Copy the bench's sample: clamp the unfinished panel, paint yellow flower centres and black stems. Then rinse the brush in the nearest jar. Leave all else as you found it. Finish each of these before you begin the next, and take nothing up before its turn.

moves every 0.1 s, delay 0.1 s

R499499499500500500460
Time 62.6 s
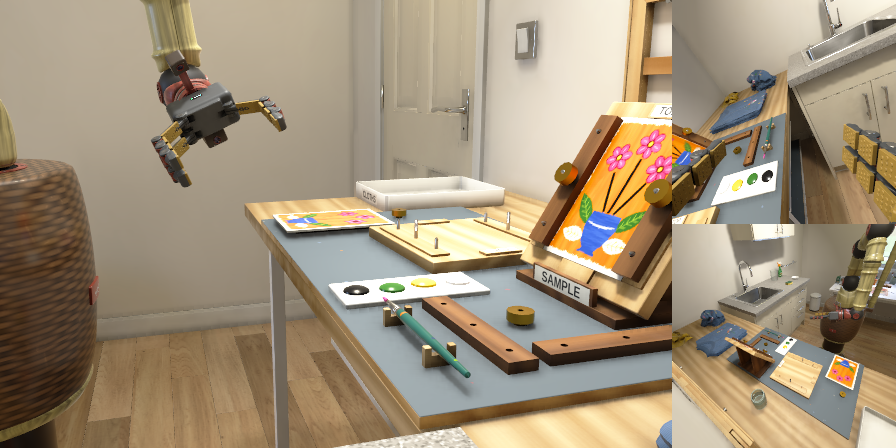C512 R466522456541527413413539471132e416401501

R506491504502494506460
R516478512505486515460
R525464520508476523500
R531457525508468526500
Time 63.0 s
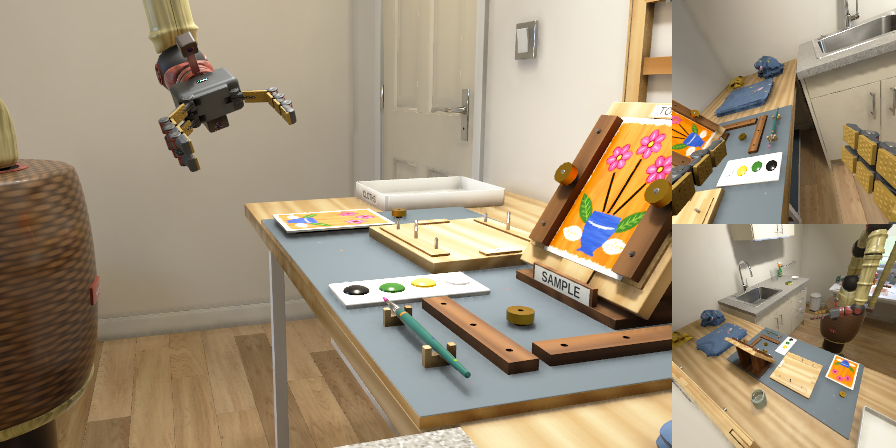C512 R471517460547537420412528461130e411395497

R535453528506462524460
R537452530504458520460
R538452531501455515460
R537451531498453509460
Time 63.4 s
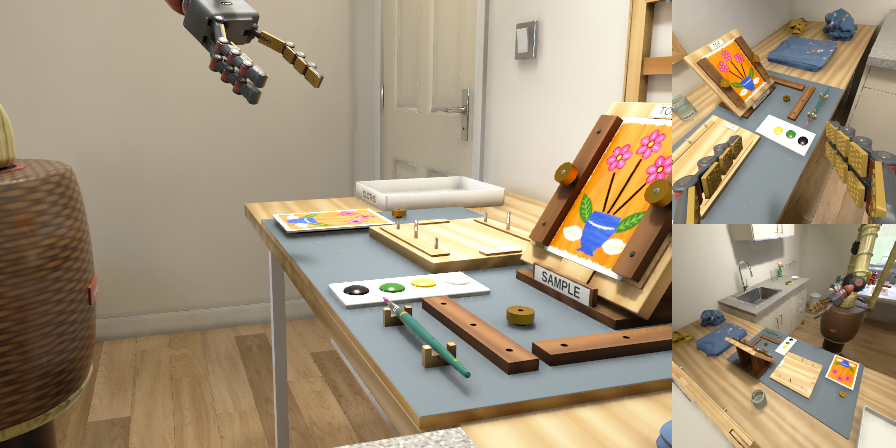C512 R485499472566561455440507421097e384376475

R534453529497455502460
R529458525496461498460
R518471516497474497460
R508487507499488498460
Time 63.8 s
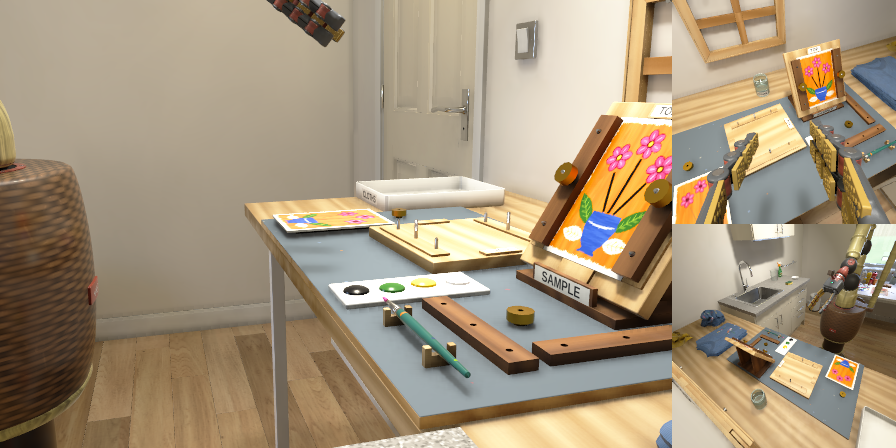C512 R498482483578562495494500400060e366373466

R501497501500497499460
R500499499500500500460
R499499499500500500463
R499499499
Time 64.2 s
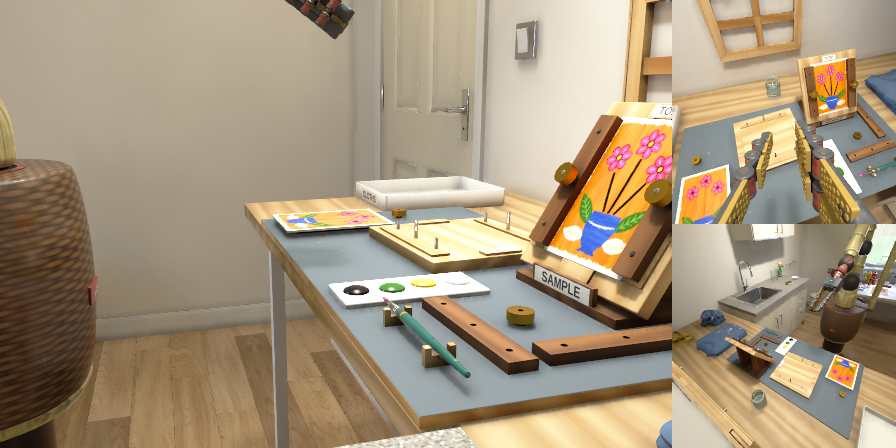C512 R500480484579562499500500400024e364373466

hold
hold
hold
B501497502
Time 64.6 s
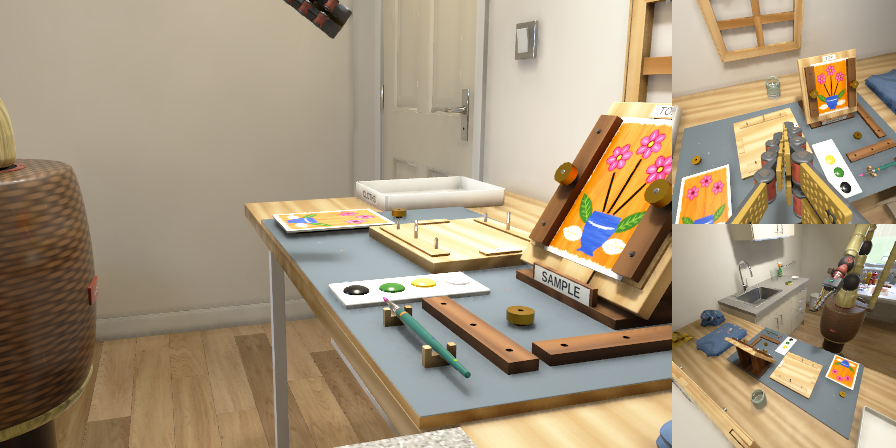C512 R499480484579562500500500400000e364374466

B503490506
B506480513
B509469519
B512460525
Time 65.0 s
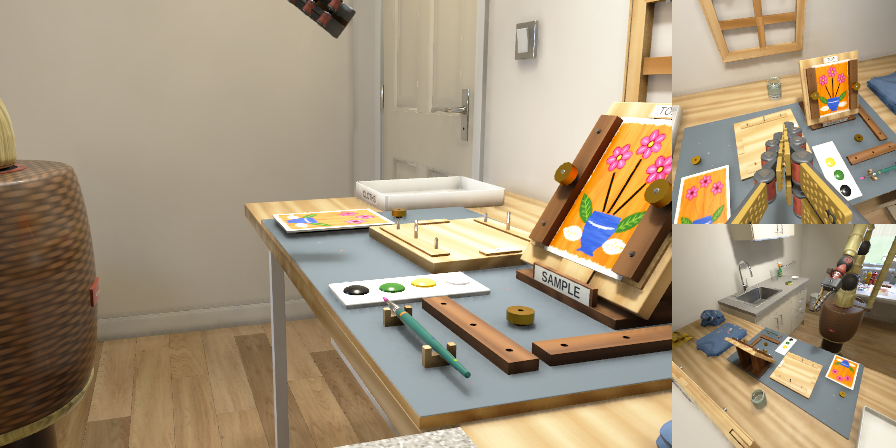C512 R501480483579562501502499400000e366374462

B515451530
B518444535
B520439539
B521435542
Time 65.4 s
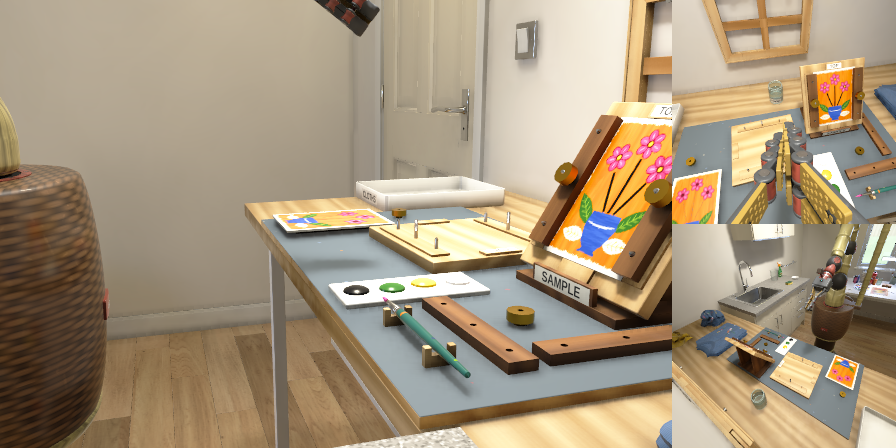C512 R509480477578562507509500400000e376374445

B522432543
B522432543
B522433542
B521436541
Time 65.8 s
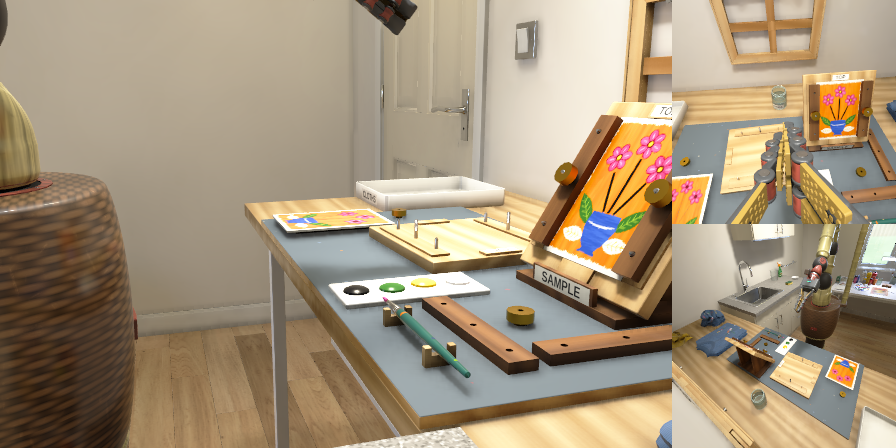C512 R522480469577562518523500403000e392374422

B519440538
B517446534
B515453529
B512462524
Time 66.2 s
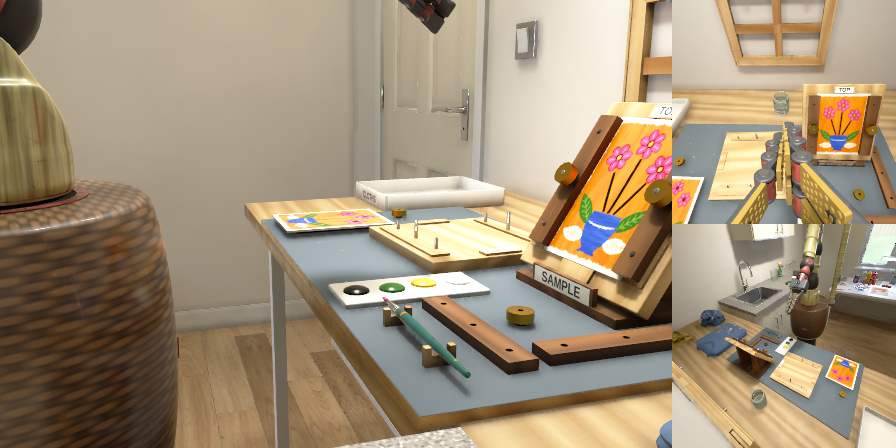C512 R534480464574562526533500406000e410374403

B509471518
B505482511
B502492505
hold
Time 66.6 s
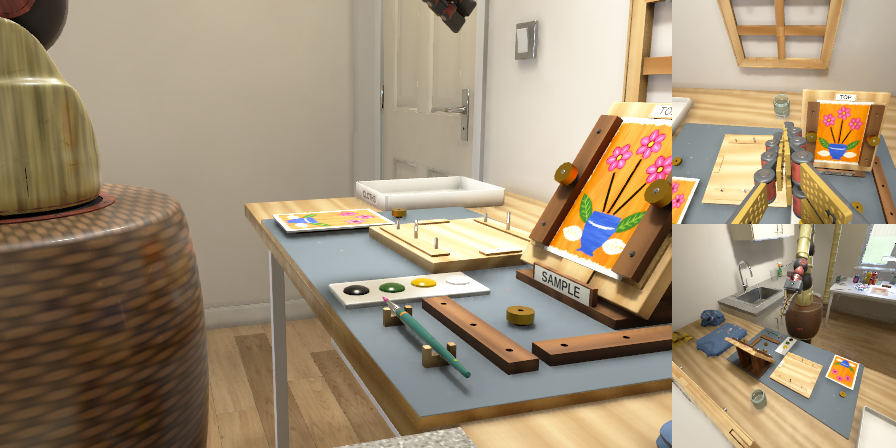C512 R539481462573562529537500407000e419374394

hold
hold
hold
hold
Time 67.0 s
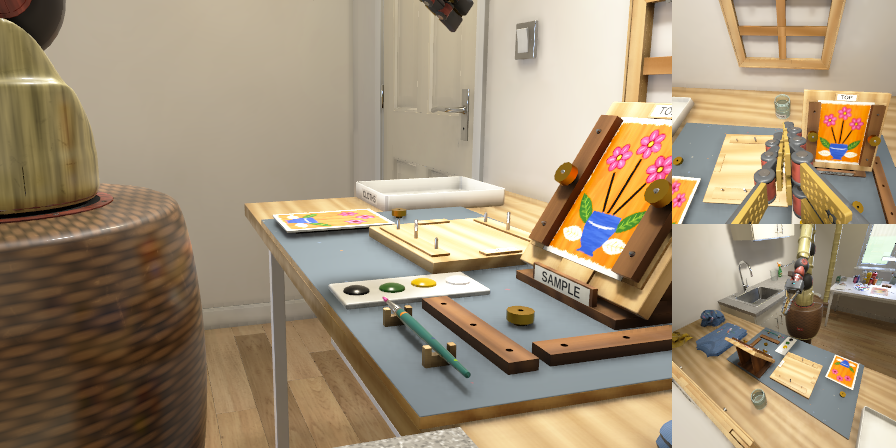C512 R538480463573562529537500407000e420374394

hold
hold
hold
R495509512495496499518
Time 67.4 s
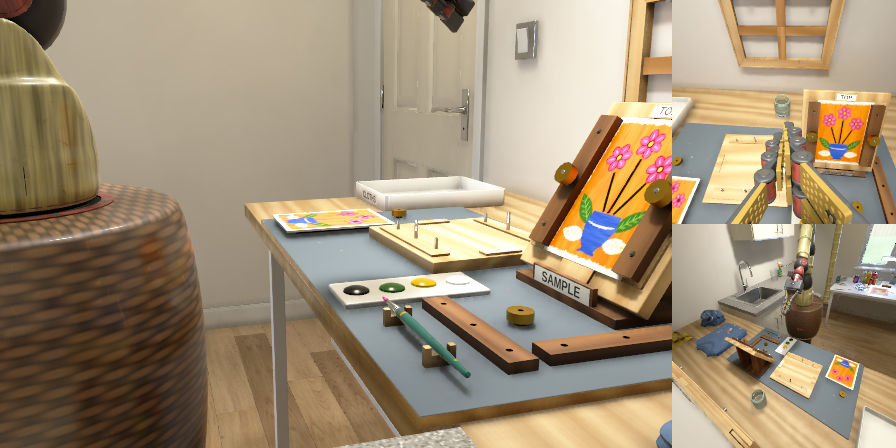C512 R538480463573562529537500407000e420374394

R490520526489492499500
R485531540484488498500
R483535547481486498500
R480537549480485497500
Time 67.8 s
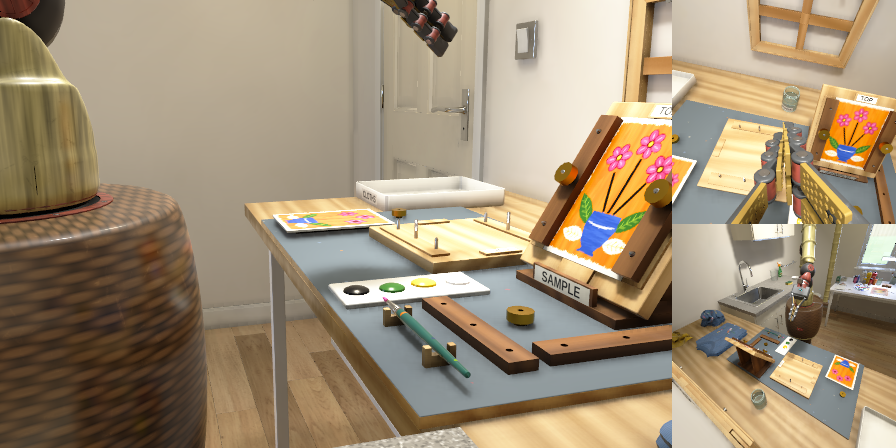C512 R534490475571565527548484414000e428373401

R480536549481484498500
R480536548482483498500
R480536548482483499500
R481536548482483499500
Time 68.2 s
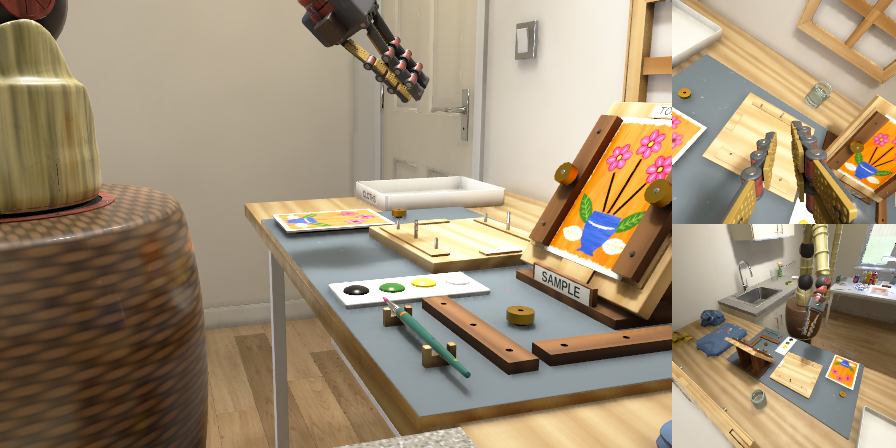C512 R527504493568570524563463432018e440375420

R481536549482482499500
R481536548482482499500
R481536548483482499500
R481535548483482500500
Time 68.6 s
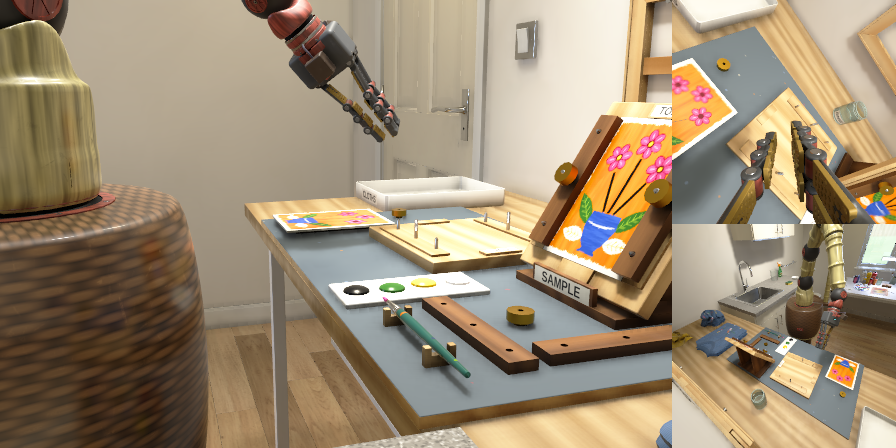C512 R518521516563575520576445465018e446383443

R481536548483481500500
R481536548484481500500
R482536547485481500500
R484530542486483500500
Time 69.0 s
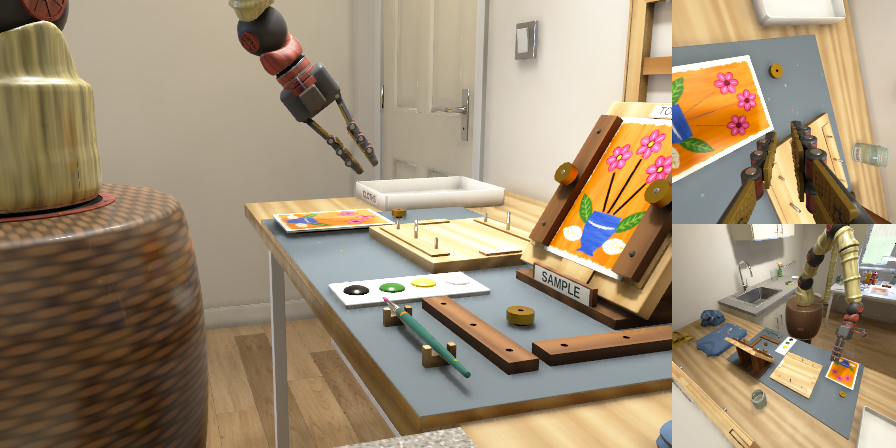C512 R511537536559579516581441500018e448395463

R487524533489486501500
R492512518494491501500
R497503505
hold
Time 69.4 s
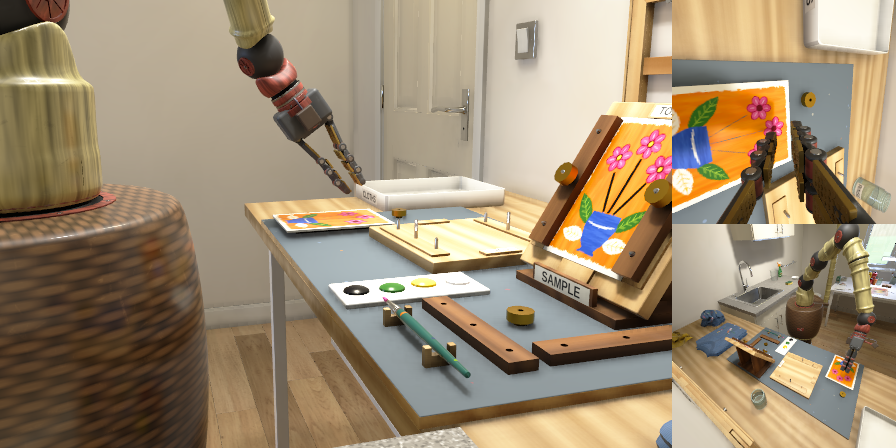C512 R506547548556582514579443522018e448406476

hold
hold
hold
R500498499
